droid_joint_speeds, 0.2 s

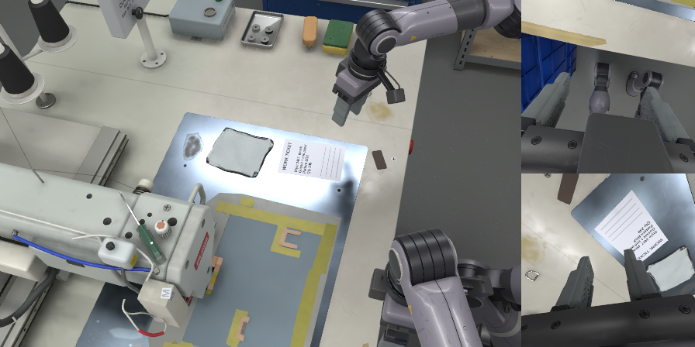R joints 122 35 -111 75 -67 85 -114, 545 -234 124, 16 8 -98, 48 86 15, 40. L joints 126 37 -95 98 121 -102 62, 398 175 174, 0 -1 -100, 0 -100 1, 94. Torso joints 167. Camera 479 442 936, 20 -51 -84, -96 -28 -7

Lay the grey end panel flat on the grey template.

[-0.06, -0.02, -0.04, -0.05, -0.09, -0.46, 1.09, 0.57, 0.00, 0.21, -0.01, 0.05, -0.05, -0.08, -0.14, 0.00, -0.001]
